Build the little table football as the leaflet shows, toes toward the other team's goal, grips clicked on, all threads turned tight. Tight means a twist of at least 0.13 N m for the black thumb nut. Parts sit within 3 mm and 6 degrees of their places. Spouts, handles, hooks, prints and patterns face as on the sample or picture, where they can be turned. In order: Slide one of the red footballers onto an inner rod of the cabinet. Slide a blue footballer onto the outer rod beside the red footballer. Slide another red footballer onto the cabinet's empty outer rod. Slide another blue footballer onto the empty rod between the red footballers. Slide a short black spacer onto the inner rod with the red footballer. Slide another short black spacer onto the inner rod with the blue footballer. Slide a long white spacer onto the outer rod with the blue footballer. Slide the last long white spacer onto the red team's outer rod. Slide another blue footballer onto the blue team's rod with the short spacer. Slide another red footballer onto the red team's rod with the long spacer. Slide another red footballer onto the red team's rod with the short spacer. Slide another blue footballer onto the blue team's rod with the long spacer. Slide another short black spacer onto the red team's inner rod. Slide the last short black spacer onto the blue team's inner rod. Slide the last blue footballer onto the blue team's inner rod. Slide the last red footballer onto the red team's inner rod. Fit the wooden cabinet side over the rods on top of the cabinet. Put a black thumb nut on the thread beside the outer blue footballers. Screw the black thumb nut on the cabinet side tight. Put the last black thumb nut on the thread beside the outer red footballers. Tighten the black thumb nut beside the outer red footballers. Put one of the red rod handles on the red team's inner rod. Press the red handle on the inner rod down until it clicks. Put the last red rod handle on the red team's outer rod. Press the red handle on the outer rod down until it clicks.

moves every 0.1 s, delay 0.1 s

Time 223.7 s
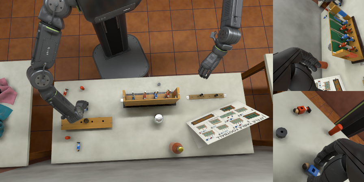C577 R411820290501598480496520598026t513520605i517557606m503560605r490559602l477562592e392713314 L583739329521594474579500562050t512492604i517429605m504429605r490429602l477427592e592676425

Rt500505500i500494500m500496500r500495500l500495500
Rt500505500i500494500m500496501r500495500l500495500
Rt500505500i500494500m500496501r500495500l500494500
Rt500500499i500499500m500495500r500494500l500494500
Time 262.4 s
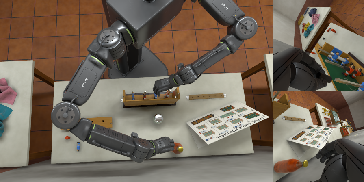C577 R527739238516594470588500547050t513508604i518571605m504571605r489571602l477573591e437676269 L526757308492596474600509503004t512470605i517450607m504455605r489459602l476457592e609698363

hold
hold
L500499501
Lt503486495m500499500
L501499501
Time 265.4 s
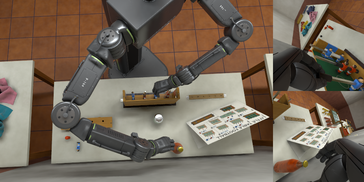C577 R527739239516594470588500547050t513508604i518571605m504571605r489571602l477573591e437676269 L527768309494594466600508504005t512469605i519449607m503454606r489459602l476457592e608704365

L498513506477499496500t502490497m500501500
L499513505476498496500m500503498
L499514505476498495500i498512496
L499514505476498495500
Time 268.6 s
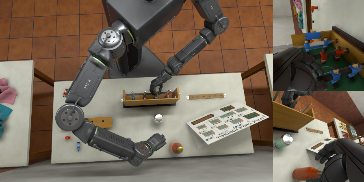C577 R517751243510597479570508571041t513514604i518566605m503568605r490567602l477569592e439678268 L526789312504565424600500506015t512475605i518447606m503448606r489454603l476453592e599735392

R459539514502477510500m500498500 L510474533502500500500t501514499i500486499m501483499r500478498l500481500
R457538514502477510500i500501500e502505499 L523472532505499500500t500513500i500487500m500487500r500480499l500485500
R456538513501477509500 L540472527508498500500i500492500r500489500l501489499
R455537512501477509500t500499500 L553473523510496500500t500504500
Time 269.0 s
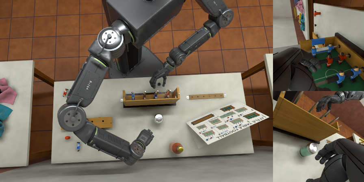C577 R504764247504599484548512587041t513513604i518567605m503567605r490567602l477569592e439681267 L530781322505567426600500507046t512490605i518431605m503431605r489430602l476432592e604732400

R454536511501477509500 L561473519510494501500l501496500
R453534511501476509500 L564474517509491501500
R452533510500476509500 L565474515509489501500
R451531510500476508500 L566475514509488501500
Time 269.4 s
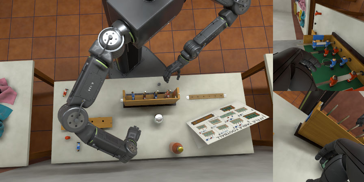C577 R486778251498599485518515597042t513512604i518567605m503567605r490567602l477569592e440684268 L552771330511576435599499515050t513492605i518429605m503429605r489429602l477427592e619712410

R450530509499476508500 L567475514508487501500
R450529508499476508500 L567475513508486501500
R449527507499476508500e492511506 L567475513508485502500
R449525506499476507500 L568475513508484502500e505447526
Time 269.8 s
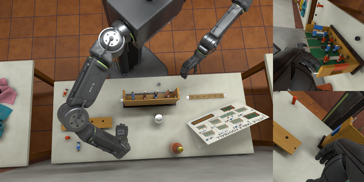C577 R470788253494598483490516598042t513512604i518567605m503567605r490567602l477569592e438687269 L574764334518581445596499529050t513492605i518429605m503429605r489429602l477427592e625693419

R448523505498476507500 L568475512507483503500e500457531
R448522504498476507500 L568475512507483503500e495471536
R447520503498476507500e489507508 L568475512507482503500
R447519502498476506500 L568475512507482504500
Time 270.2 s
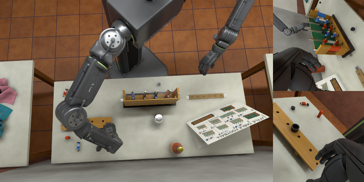C577 R454795254492598480465516592042t513512604i518567605m503567605r490567602l477569592e436690270 L594757338524586455589499545050t513492605i518429605m503429605r489429602l477427592e625683427

R447517501498476506500 L567475513507481504500
R447515500497476506500 L567475513506481504500
R447513500497476506500 L567475513506480505500
R447511499497475506500 L567475513505479505500
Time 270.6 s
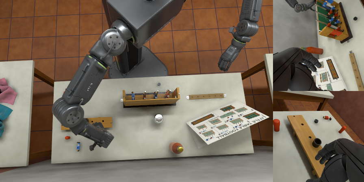C577 R437801254492597476440515579042t513512604i518567605m503567605r490567602l477569592e432692273 L616749342528590467578499562050t513492605i518429605m503429605r489429602l477427592e622679437

R446509498498475506500 L565475513505477505500
R446507496498476506500 L561476513504477505500
R447504495498476505500e487499510 L549480511502481504500
R448502494498476505500e487500510 L535485508501486503500
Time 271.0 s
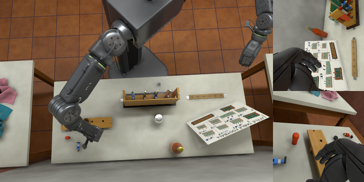C577 R417804252493595471418511556042t513512604i518567605m503567605r490567602l477569592e428692276 L639741347528594480558500581050t513492605i518429605m503429605r489429602l477427592e620678441

R449500494498476506500 L519492505500492501500
R452499493499475506500 L508496503
R455497492500476506500
R461495492501477506500
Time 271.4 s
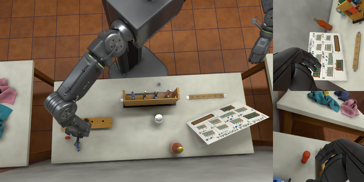C577 R401804250496595468405506530042t513512604i518567605m503567605r490567602l477569592e424692279 L644739348529594482553500585050t513492605i518429605m503429605r489429602l477427592e620677441

R472495494502481505500
R483496497502485504500
R492497499501491503500
hold
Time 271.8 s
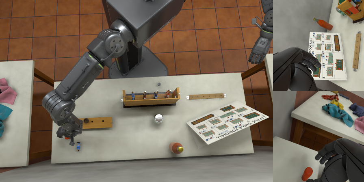C577 R394803248497595470401501513042t513512604i518567605m503567605r490567602l477569591e423691280 L644738348529594482553500585050t513492605i518429605m503429605r489429602l477427592e620677441

R499499500500499501500
hold
hold
hold
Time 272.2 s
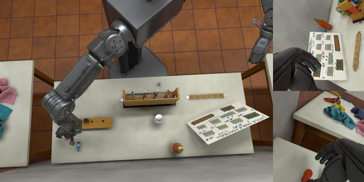C577 R393803248496595470401500511042t513512604i518567605m503567605r490567602l477569591e423691280 L644739348529594482553500585050t513492605i518429605m503429605r489429602l477427592e620677441

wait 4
B504501500
B515502501
B529504501
B539506502
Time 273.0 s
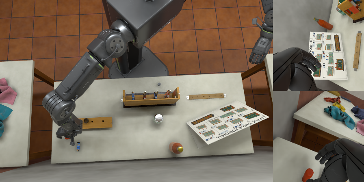C577 R396803246497595469401500511042t513512604i518567605m503567605r490567602l477569592e428691276 L646738347529594482552500585050t513492605i518429605m503429605r489429602l477427592e624677438

B540506502
B532505502
B517502501
hold
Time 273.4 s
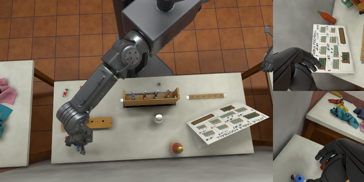C577 R410803234496595470401499510042t513512604i518567605m503567605r490567602l477569592e439691267 L660740337528594483552500585050t513492605i518429605m503429605r489429602l477427592e634677431

hold
hold
L502502498
hold
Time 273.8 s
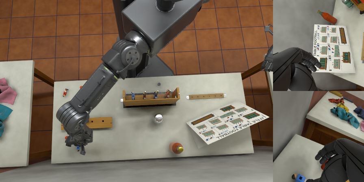C577 R408803236497595469401500510042t513512604i518567605m503567605r490567602l477569592e438691268 L658738339529594482552500585050t513492605i518429605m503429605r489429602l477427592e634677431

hold
hold
hold
hold
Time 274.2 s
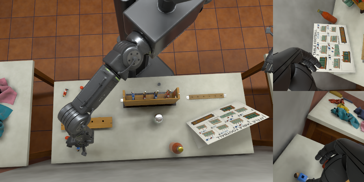C577 R409803235497595470401500510042t513512604i518567605m503567605r490567602l477569592e439691267 L659739338529594482552500585050t513492605i518429605m503429605r489429602l477427592e634677430

hold
hold
R500504506497500499500
R499508510494500499500
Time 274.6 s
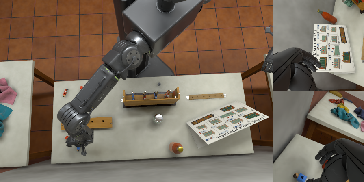C577 R409803235497595470401500510042t513512604i518567605m503567605r490567602l477569591e439691267 L659739338529594482552500585050t513492605i518429605m503429605r489429602l477427592e634677430

R498513507497500500500
R497514499502500501500
R498510495
R499506496
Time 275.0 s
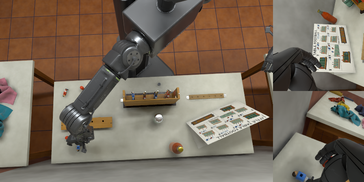C577 R408806237497594467401500510042t513512604i518567605m503567605r490567602l477569592e440695267 L659739338529594482552500585050t513492605i518429605m503429605r489429602l477427592e634677430

hold
hold
hold
hold
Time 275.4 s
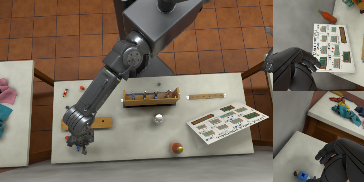C577 R408808236496595469401500510042t513512604i518567605m503567605r490567602l477569592e442696266 L659739338529594482552500585050t513492605i518429605m503429605r489429602l477427592e634677430

R499509498t500505500i500495500m500495500r500495500l500494500
R499518495
R498527492t500505500i500495500m500495500r500495500l500494500e516532501
R499529492t500504500i500495500m500495500r500495500l500494500e518536503
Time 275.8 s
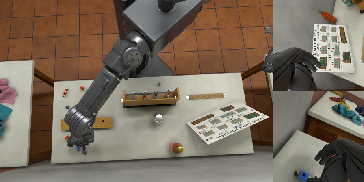C577 R408811235496595469401500510035t513515604i518563605m503563605r490564602l477564592e444699266 L659739338529594482552500585050t513492605i518429605m503429605r489429602l477427592e634677430

R498526493t500504500i500495500m500495500r500494500l500495500
R499521495t500504500i500495500m500495500r500495500l500495500
R500513497t500504500i500495500m500495500r500494500l500495500
Rt500504500i500495500m500495500r500494500l500495500
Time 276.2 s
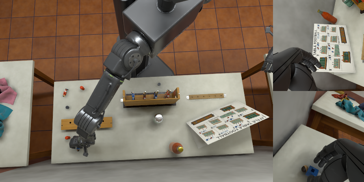C577 R407819232497595469401500510025t513520605i518557605m503557605r490557602l477558592e449710267 L659739338529594482552500585050t513492605i518429605m503429605r489429602l477427592e634677430

R500501500t500504500i500495500m500495500r500494500l500495500
Rt500504500i500495500m500495500r500494500l500495500
Rt500505500i500495500m500495500r500494500l500495500
Rt500505500i500495500m500495500r500494500l500495500
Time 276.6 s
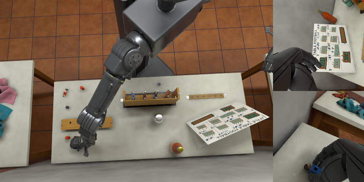C577 R408821232496595469401500510013t513525605i518551606m503550605r489549603l477551592e450712267 L659739338529594482552500585050t513492605i518429605m503429605r489429602l477427592e634677430

R500499500500500499500t499500500i500499500m500495500r500494500l500495500
Rt500506498i500497499m500499499r500497499l500496500
Rt501514495i499493497m500499498
Rt502522492i499490496m500498498
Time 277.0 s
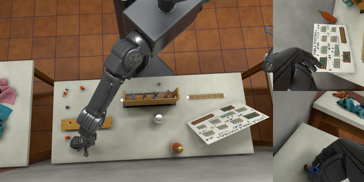C577 R408821232497595469401500510011t513525605i518549606m503548605r489544602l476546592e450712267 L659739338529594482552500585050t513492605i518429605m503429605r489429602l477427592e634677430

Ri499489496m500496498
Rt501519493m500495498r500498500l501499500
R499497501i499488495
R499491501
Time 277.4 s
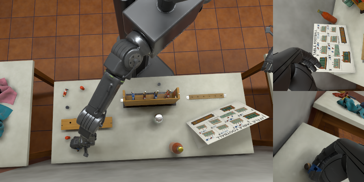C577 R408821232497595469401500510009t514527604i518550606m503548605r489544602l476545592e450712267 L659739338529594482552500585050t513492605i518429605m503429605r489429602l477427592e634677430

R507486505500503499500t500518493r501496498
R522482511500509497500
R538483517500515496500
R548485520501520496500
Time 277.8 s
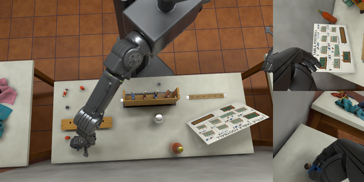C577 R411817233497595469401502516009t514527604i517550605m503548605r490543602l476545592e447704265 L659739338529594482552500585050t513492605i518429605m503429605r489429602l477427592e634677430

R554487521501523496500
R557488522501524497500
R559488522500525497500
R560487521500525498500
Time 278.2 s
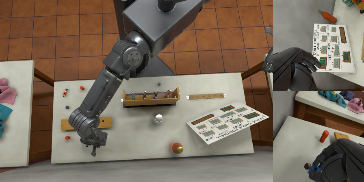C577 R426813239494595471407505537009t514527604i517550605m503548605r490543602l476545592e446700264 L659739338529594482552500585050t513492605i518429605m503429605r489429602l477427592e634677430

R561487520500525498500
R563487520500525499500
R564486519501525499500t499518493r500498499l502500500e515501491
R565485518501525499500e519502489
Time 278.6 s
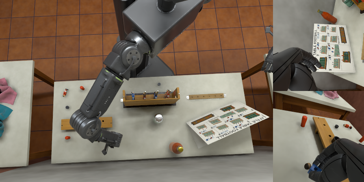C577 R448808247487595473423507564009t514527604i517550605m503548605r490543602l476545592e450699261 L659739338529594482552500585050t513492605i518429605m503429605r489429602l477427592e634677430

R565484518501525499500
R565483517500525499500
R566483517500525499500
R566482516500525499500
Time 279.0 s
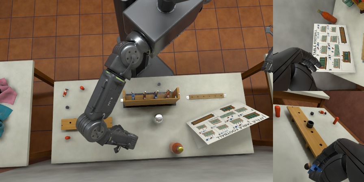C577 R470803252481596478444508583009t513527604i517550605m503548605r489543602l476545592e456699258 L659739338529594482552500585050t513492605i518429605m503429605r489429602l477427592e634677431

R566482516501525500500e528503489
R567481515501525500500t498518494l502499499e532500488
R567480513501525500500e535497487
R567479512501525499500e534496488
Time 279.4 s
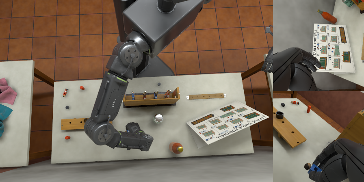C577 R491797258475596484470508595009t513527604i517550605m503548605r489543602l476545592e465700255 L659739338529594482552500585050t513492605i518429605m503429605r489429602l477427592e634677431

R567478512501525499500
R567477511501525499500
R567476511501525500500
R567476510502525499500
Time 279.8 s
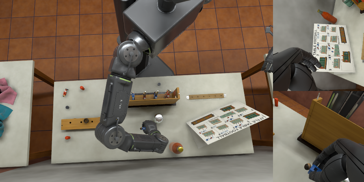C577 R511791261473596491494507600009t513527605i517550605m503548605r489543602l476545591e473699252 L659739338529594482552500585050t513492605i518429605m503429605r489429602l477427592e634677431

R566476509502525499500
R566475509502525499500e531499497
R566474508501525499500e532497497
R566474507501525499500e532496498
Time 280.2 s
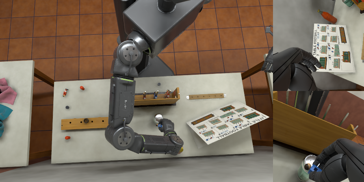C577 R536782265472596502525505597009t513527605i517550605m503548605r489543602l476545591e485699251 L659739338529594482552500585050t513492605i518429605m503429605r489429602l477427592e634677431

R565474506501525499500e531497499
R565473505502525498500e531497500
R564472505502525498500e528500502
R564471504502525498500e528500503
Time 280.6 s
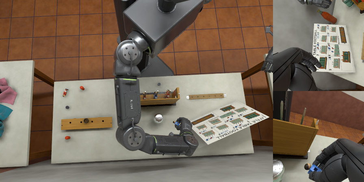C577 R557773267474596511551504586009t513527605i517550605m503548605r489543602l476545591e495698251 L659739338529594482552500585050t513492605i518429605m503429605r489429602l477427592e634677431

R562471504502525498500e529498503
R561472503502525498500
R558472502502525497500
R555472501502525497500
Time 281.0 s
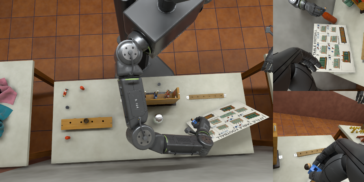C577 R579764269480596520573501568009t513527605i517550605m503548605r489543602l476545591e504697252 L659739338529594482552500585050t513492605i518429605m503429605r489429602l477427592e634677431

R547475501502522496500
R536481500502517496500
R523487499502511496500
R512493499t498519493r501498500l501500500
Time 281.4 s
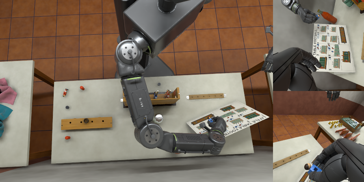C577 R594756269488596527587497549009t513527605i517550605m503548605r489543602l476545591e509695253 L659739338529594482552500585050t513492605i518429605m503429605r489429602l477427592e634677431

hold
hold
hold
R498500500
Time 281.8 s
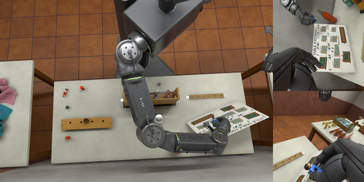C577 R596755269491596528588495546009t512527604i517549605m503548605r490544603l476545591e510696253 L659739338529594482552500585050t513492605i518429605m503429605r489429602l477427592e634677431

hold
hold
R498500500
R497500499
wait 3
